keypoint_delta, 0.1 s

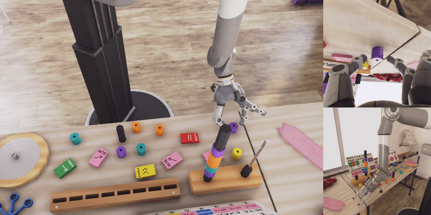R 283 856 556, 25 82 -52, 90 0 45, 55, tips 0 -41 176, 30 122 159, 0 38 178, -30 122 159. Base. Camera 896, 0 80 60, 100 0 0

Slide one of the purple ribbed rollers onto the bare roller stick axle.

R499505500497500499505500503t500500500i500503497m500500500r500503497 B500500500
